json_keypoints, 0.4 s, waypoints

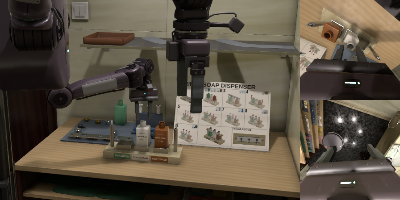R 390 -470 493, 0 0 -100, 0 -100 0, 110. L 411 375 175, 0 0 -100, -100 -6 0, 39. Base. Camera 195 -1261 721, 14 95 -28, 99 -15 1
{"right": {"points": [390.6, -470.8, 612.8, 390.1, -405.5, 492.9, 390.3, -535.5, 492.6]}, "left": {"points": [411.2, 374.6, 295.2, 381.8, 372.9, 175.1, 440.7, 376.3, 175.2]}, "base": [0.0, 0.0, 0.000]}

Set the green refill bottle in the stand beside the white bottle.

{"right": {"points": [390.6, -470.1, 613.0, 390.2, -404.9, 493.1, 390.4, -534.9, 492.9]}, "left": {"points": [429.2, 455.1, 294.1, 399.9, 453.2, 174.1, 458.8, 456.6, 174.2]}, "base": [0.1, 0.0, 0.000]}
